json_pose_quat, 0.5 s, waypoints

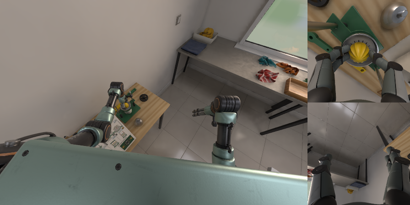R 437 -284 312, 27 -11 -96, 1 99 -11, 126, tips 0 -75 146, 12 74 147, -12 74 147. L 543 306 132, 0 0 -100, -98 -22 0, 43, tips 0 32 145, 12 -28 146, -12 -28 146. Base. Camera 122 8 892, 53 6 -85, 12 -99 0
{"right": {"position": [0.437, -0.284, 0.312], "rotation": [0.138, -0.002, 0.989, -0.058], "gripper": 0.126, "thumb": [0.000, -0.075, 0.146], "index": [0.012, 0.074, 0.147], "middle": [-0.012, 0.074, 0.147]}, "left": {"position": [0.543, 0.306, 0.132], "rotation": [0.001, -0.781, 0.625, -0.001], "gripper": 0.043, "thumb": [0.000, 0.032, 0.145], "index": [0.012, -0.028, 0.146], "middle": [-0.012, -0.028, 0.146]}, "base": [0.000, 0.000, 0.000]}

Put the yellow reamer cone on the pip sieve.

{"right": {"position": [0.437, -0.283, 0.313]}, "left": {"position": [0.543, 0.305, 0.141], "rotation": [-0.002, -0.781, 0.625, 0.002], "gripper": 0.046, "thumb": [0.000, 0.034, 0.146], "index": [0.012, -0.030, 0.147], "middle": [-0.012, -0.030, 0.146]}}
